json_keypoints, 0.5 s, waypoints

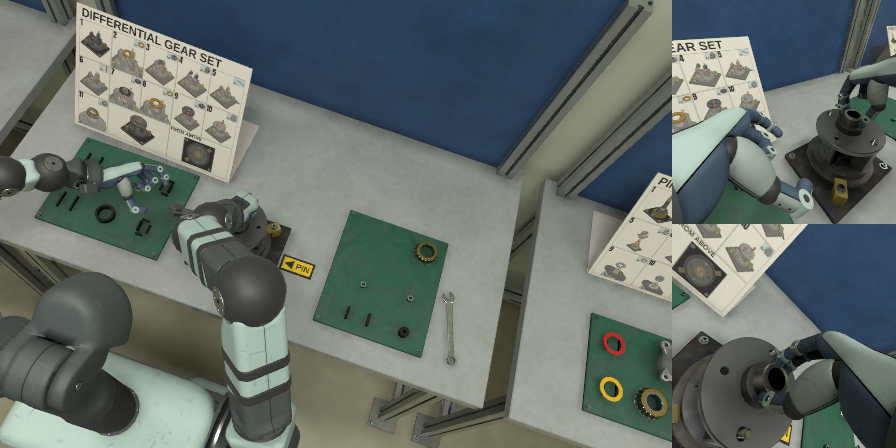R 485 1 1016, 3 3 -100, 98 -20 2, 27, tips 12 16 104, 21 57 106, 6 56 105, -8 37 47. L 455 166 1044, -13 -73 -67, -98 18 0, 39, tips 12 -4 97, 13 -75 98, 6 -36 62, -8 -34 55. Base. Camera 33 -221 2039, 45 2 -89, 31 -94 13
{"right": {"points": [482.3, -1.9, 1136.2, 462.3, 6.0, 1015.8, 508.6, -3.3, 1016.8], "thumb": [12.5, 16.4, 104.4], "index": [21.0, 56.6, 105.6], "middle": [5.7, 55.8, 105.4], "ring": [-8.4, 36.6, 47.1]}, "left": {"points": [470.9, 254.3, 1123.6, 426.1, 171.3, 1043.7, 484.1, 161.0, 1043.7], "thumb": [12.3, -4.0, 96.7], "index": [12.6, -74.9, 97.7], "middle": [5.5, -36.1, 62.1], "ring": [-8.3, -33.9, 55.2]}, "base": [0.0, 0.0, 0.000]}

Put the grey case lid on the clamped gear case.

{"right": {"points": [481.4, -1.2, 1132.2, 467.7, 5.5, 1012.0, 500.7, -1.1, 1012.6], "thumb": [13.0, 19.3, 103.9], "index": [20.4, 55.1, 105.1], "middle": [6.0, 54.3, 104.9], "ring": [-8.4, 36.7, 47.1]}, "left": {"points": [470.4, 254.1, 1124.0, 425.5, 171.3, 1044.0, 483.7, 160.9, 1043.9], "thumb": [13.1, -3.8, 97.5], "index": [12.7, -74.5, 97.6], "middle": [5.6, -36.1, 62.2], "ring": [-8.3, -33.7, 55.2]}}
